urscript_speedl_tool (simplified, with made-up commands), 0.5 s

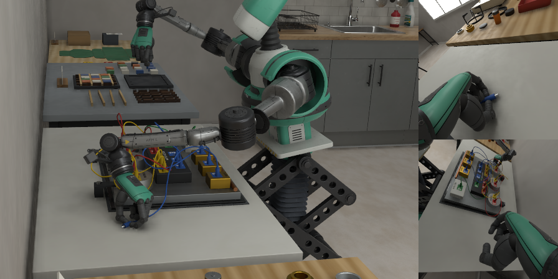R -205 417 2307, 9 98 18, -12 19 -97, 11, tips 17 28 106, 17 66 108, 7 43 74, -10 40 66, -22 39 59. L -177 686 1475, -12 98 -17, -85 -1 52, 0, tips 18 -35 105, 19 -57 106, 7 -43 70, -10 -40 63, -21 -39 56. Base. Camera 680, 1 29 96, 100 -4 0

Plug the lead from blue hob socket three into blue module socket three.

right: speedl(in_tool([0.000, 0.000, 0.000, 0.00, 0.00, 0.00]), a=5)
right: rq_move(225)
right: set_thumb([0.000, 0.000, 0.000])
right: set_index([0.000, 0.000, 0.000])
right: set_middle([0.000, 0.000, 0.000])
right: set_ring([0.000, 0.000, 0.000])
right: set_little([0.000, 0.000, 0.000])
left: speedl(in_tool([0.006, 0.018, -0.023, 0.00, 0.00, 0.02]), a=5)
left: rq_move(255)
left: set_thumb([0.001, 0.007, 0.003])
left: set_index([-0.001, -0.004, 0.005])
left: set_middle([0.001, 0.000, -0.007])
left: set_ring([0.000, -0.001, -0.008])
left: set_little([-0.001, 0.000, -0.003])
set_base([0.000, 0.000, 0.000])
